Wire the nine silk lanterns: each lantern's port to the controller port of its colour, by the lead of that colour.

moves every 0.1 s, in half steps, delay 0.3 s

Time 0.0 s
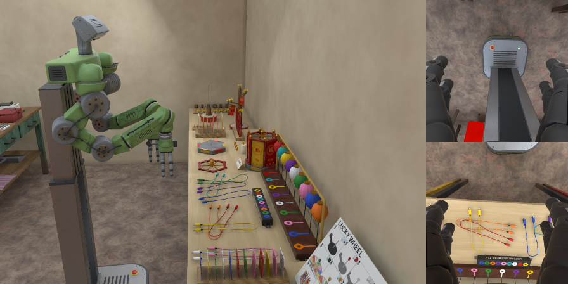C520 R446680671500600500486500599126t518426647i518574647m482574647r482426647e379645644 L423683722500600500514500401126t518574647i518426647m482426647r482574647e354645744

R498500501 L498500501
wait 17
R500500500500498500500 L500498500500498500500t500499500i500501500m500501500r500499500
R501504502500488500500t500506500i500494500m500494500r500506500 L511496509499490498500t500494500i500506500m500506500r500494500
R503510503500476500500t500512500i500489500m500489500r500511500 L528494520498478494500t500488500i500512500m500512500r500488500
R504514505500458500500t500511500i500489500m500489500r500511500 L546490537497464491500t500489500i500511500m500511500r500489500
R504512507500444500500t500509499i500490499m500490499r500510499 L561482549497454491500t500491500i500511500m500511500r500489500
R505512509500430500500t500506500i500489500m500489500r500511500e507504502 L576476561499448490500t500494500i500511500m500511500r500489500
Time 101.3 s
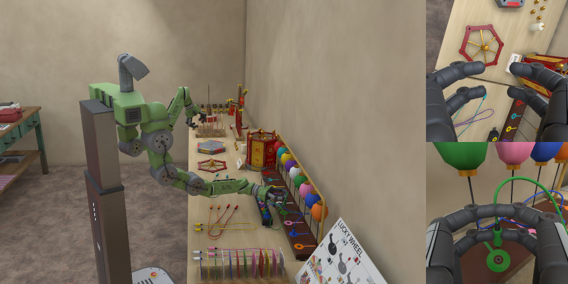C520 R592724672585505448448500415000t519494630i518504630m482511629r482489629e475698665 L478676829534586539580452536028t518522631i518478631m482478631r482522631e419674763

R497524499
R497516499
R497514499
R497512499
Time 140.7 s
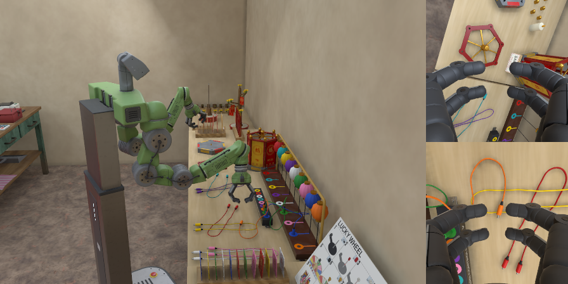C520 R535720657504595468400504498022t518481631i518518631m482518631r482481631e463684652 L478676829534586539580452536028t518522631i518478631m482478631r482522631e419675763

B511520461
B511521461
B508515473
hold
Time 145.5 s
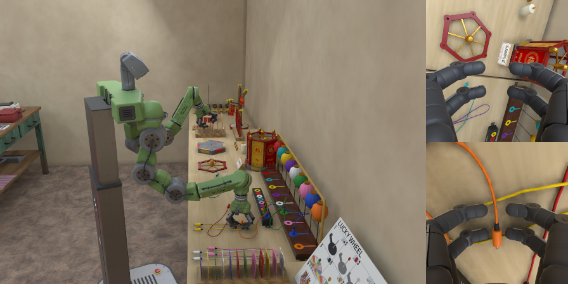C520 R533750652499600497404500527020t518482631i518518631m482518631r482481631e457699650 L495676828538586535584452526028t518522631i518478631m482478631r482522631e429675770

Rt500503500i500495500m500495500r500505500
Rt500503501i500495500m500499500r500501500
Rt500503500i500495500m500500499r500500499
Rt500504500i500494500
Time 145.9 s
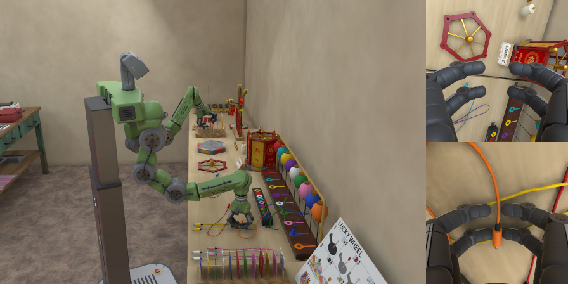C520 R533750652499600497404500527010t518486630i518512631m482513631r482486631e457699650 L495676829538586535584452526028t518522631i518478631m482478631r482522631e429675770

Rt500504500i500494500
Rt500504500i500494499
Rt500499500i500496499
Rt500510493i500484488m500484491r500516491
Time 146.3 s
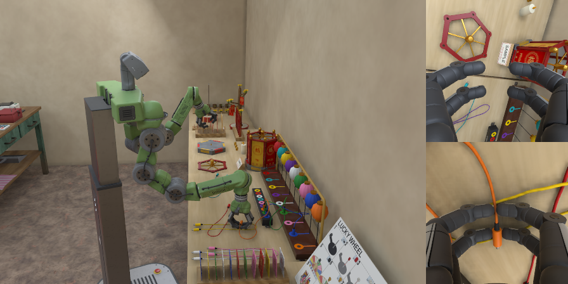C520 R533750652499600497404500527000t518490631i518506631m482513631r482486631e457699650 L495676828538586535584452526028t518522631i518478631m482478631r482522631e429675770

Rt500518485i500473475m500472479r500528479
Rt500523480i500468466m500467471r500533471
Rt500523481i500468467
Ri500468468m500469474r500532474
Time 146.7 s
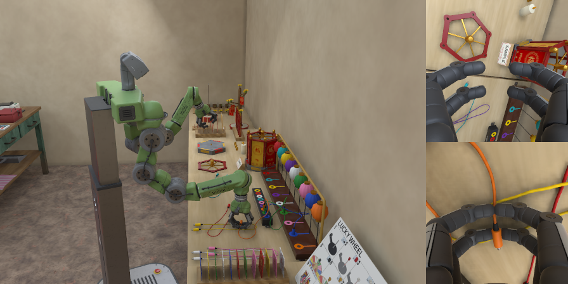C520 R533750652499600497404500527000t518491630i518504631m482511630r482488630e457699650 L495676829538586535584452526028t518522631i518478631m482478631r482522631e429675770

hold
R498498501
hold
hold
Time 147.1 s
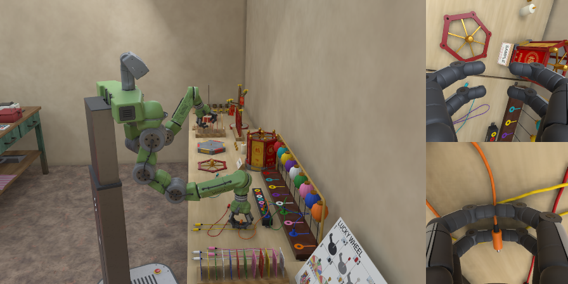C520 R533751652499600497404500527000t518492630i518504630m482510628r482489628e457699650 L495676828538586535584452526028t518522631i518478631m482478631r482522631e429675770

hold
hold
hold
hold
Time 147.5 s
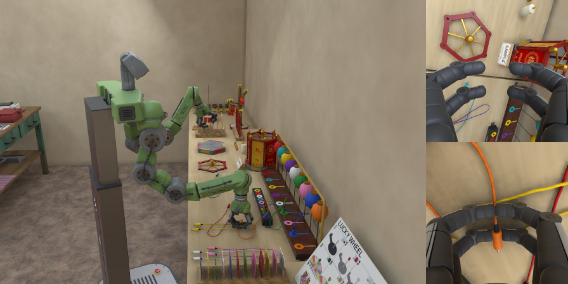C520 R533750652499600497404500527000t518492630i518504630m482510628r482489628e457699650 L495676828538586535584452526028t518522631i518478631m482478631r482522631e429675770

hold
R499492498
R499484498
R497472499
R498460501
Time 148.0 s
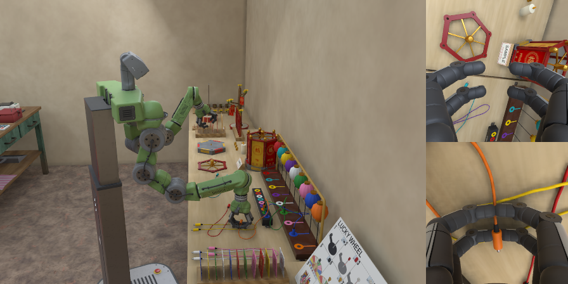C520 R533750652499600497404500527000t518492630i518504630m482510628r482489628e457699650 L495676828538586535584452526028t518522631i518478631m482478631r482522631e429675770

R498450501
R497448499
R499466498
hold
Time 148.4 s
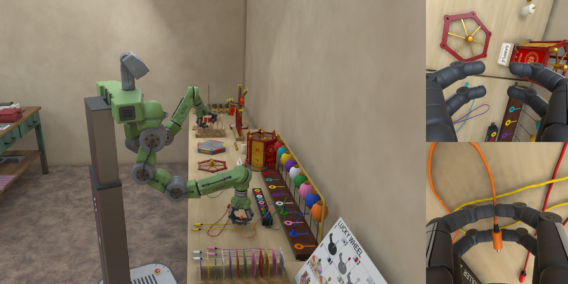C520 R533744652499600497404500527000t518492630i518504630m482510628r482489628e458697650 L495676828538586535584452526028t518522631i518478631m482478631r482522631e429675770

hold
hold
hold
R500480494497502499500
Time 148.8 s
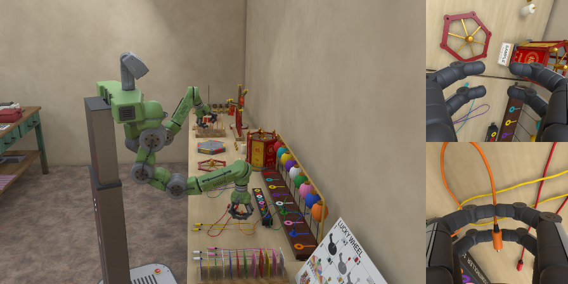C520 R533738652499600497404500527000t518492630i518504630m482510628r482489628e459694650 L495676829538586535584452526028t518522631i518478631m482478631r482522631e429675770

R504458482492504496500
R514450455480506492500
R525452430468508488500
R538458409457506481500
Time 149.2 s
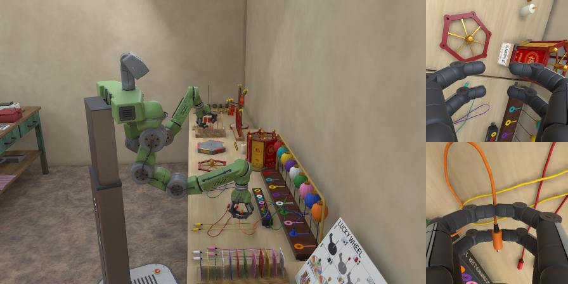C520 R533735651500600496404501528000t518492630i518504630m482510628r482489628e459693650 L495676828538586535584452526028t518522631i518478631m482478631r482522631e429675770

R550464394452500478500
R559472389450494477500
R565478389448490478500
R571482391444484479500e511522494 Le502498499
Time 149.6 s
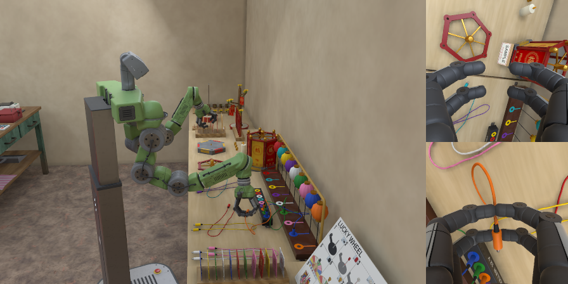C520 R541726634510595472406519530000t518492630i518504630m482510628r482489628e461690650 L495676829538586535584452526028t518522631i518478631m482478631r482522631e429675770

R576486396442478480500
R583492404437470482500m500468474
R590494412429462484500
R594498434427458489500
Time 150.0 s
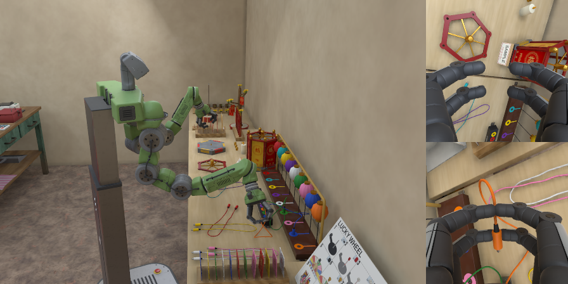C520 R556721610527576440409540510000t518493630i518504630m482510628r482489628e464694649 L495676828538586535584452526028t518522631i518478631m482478631r482522631e429674770

R594504459428454493500
R590508490429452497500
R582512516432450500500
R563516536440454504500
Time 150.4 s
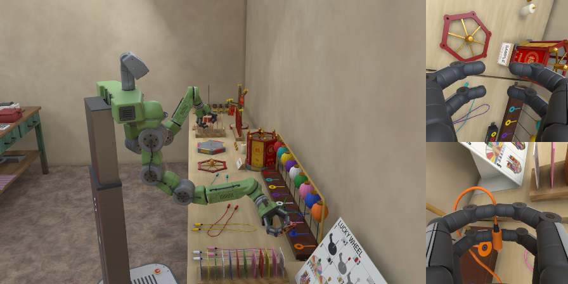C520 R574719594548542423415543471000t518493630i518504630m482510628r482489628e467700647 L495676828538586535584452526028t518522631i518478631m482478631r482522631e429674769

R543522540453464505500
R526524527472476503500i500468467
R515524512485486501500
R506516504
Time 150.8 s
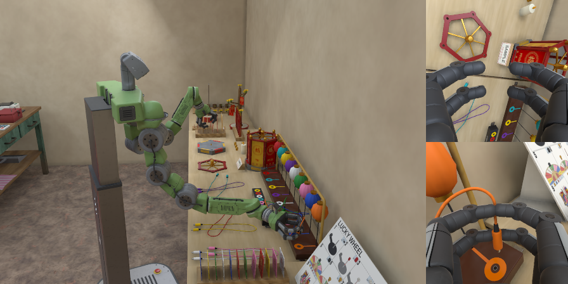C520 R592720596573506432432518429000t518493630i518504630m482510628r482489628e470705646 L495676828538586535584452526028t518522631i518478631m482478631r482522631e429674769

hold
hold
hold
hold
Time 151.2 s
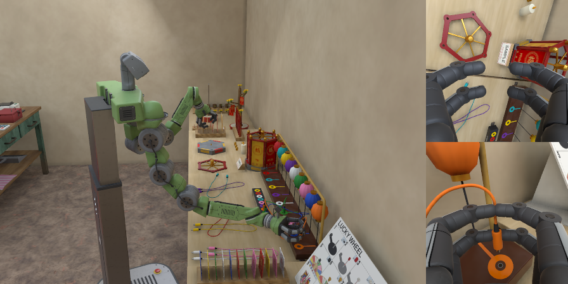C520 R597724600580498440440507420000t518493630i518504630m482510628r482489628e472706645 L495676828538586535584452526028t518522631i518478631m482478631r482522631e429674769

hold
R499516498499500503500
R499532496
R499532498
R498522501
R498516501
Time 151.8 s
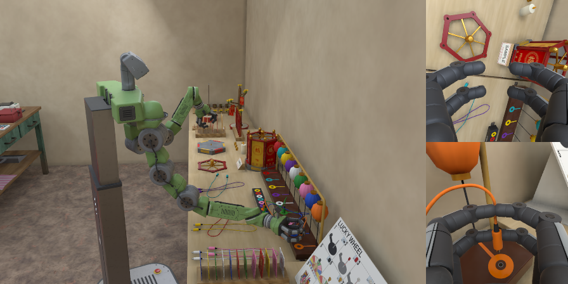C520 R597726600580498440441506420000t518493630i518504630m482510628r482489628e472706645 L495675828538586535584452526028t518522631i518478631m482478631r482522631e429674769

R496514499
R496506501
R494504502
R494504502
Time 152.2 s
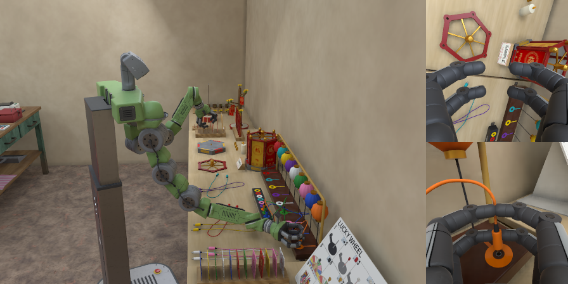C520 R597732600580499440440505420000t518493630i518504630m482510628r482489628e474707645 L495676828538586535584452526028t518522631i518478631m482478631r482522631e429674769

R494506502
Rm500468473
hold
hold
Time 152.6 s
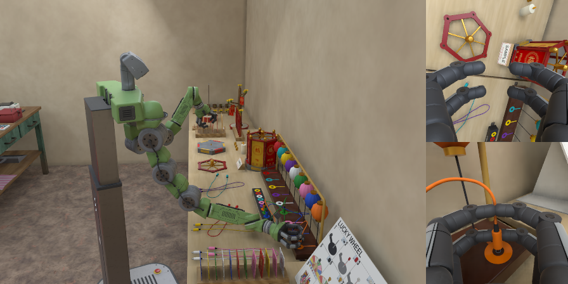C520 R596732600580498440440506420000t518493630i518504630m482510629r482489628e474707645 L495676828538586535584452526028t518522631i518478631m482478631r482522631e429674769

R494510502
R492518503499500503500
R492526503e508492499
R494532502
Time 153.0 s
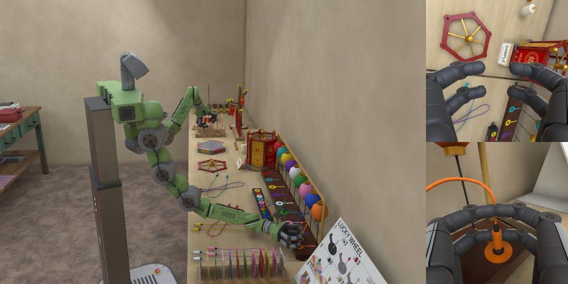C520 R596733600580498440440506420000t518493630i518504630m482510629r482489628e474707645 L495676828538586535584452526028t518522631i518478631m482478631r482522631e429674769

R492532503
hold
hold
hold
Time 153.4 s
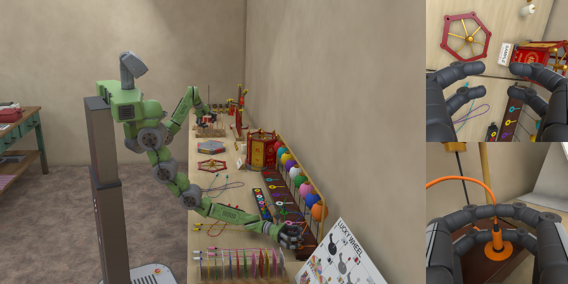C520 R596734600580497440440505420000t518493630i518504630m482510629r482489628e476705645 L495675829538586535584452526028t518522631i518478631m482478631r482522631e429674769

R494518500
R494514500
R494508500
R494504500
Rr500532474
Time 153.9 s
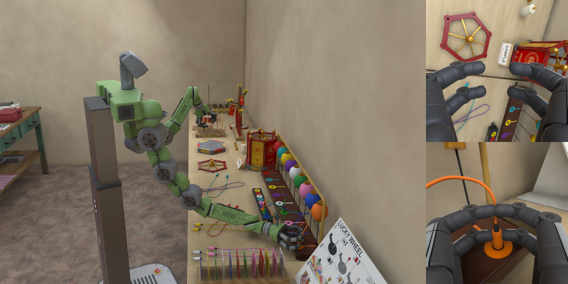C520 R596734600580498440440505420000t518493630i518504630m482510629r482489628e476705645 L495676829538586535584452526028t518522631i518478631m482478631r482522631e429674769

hold
R494508502
R494510502
hold
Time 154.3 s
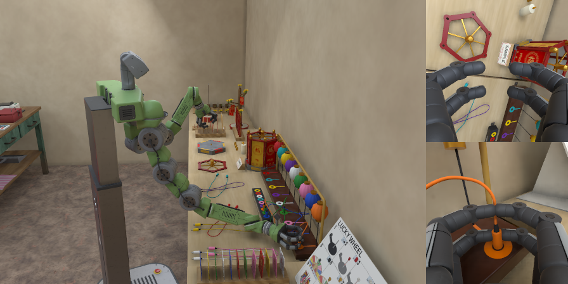C520 R596734600580498440440505420000t518493630i518504630m482510629r482489628e474706645 L495676828538586535584452526028t518522631i518478631m482478631r482522631e429674769

Rt500522481
hold
hold
R499500498500500500500
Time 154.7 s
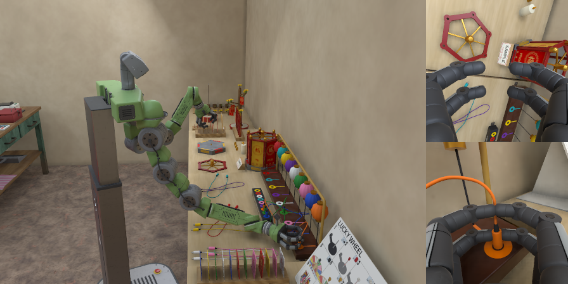C520 R596734600580498440440505420000t518493630i518504630m482510629r482489628e475706645 L495675828538586535584452526028t518522631i518478631m482478631r482522631e429674769

hold
R498500501
hold
R499498498
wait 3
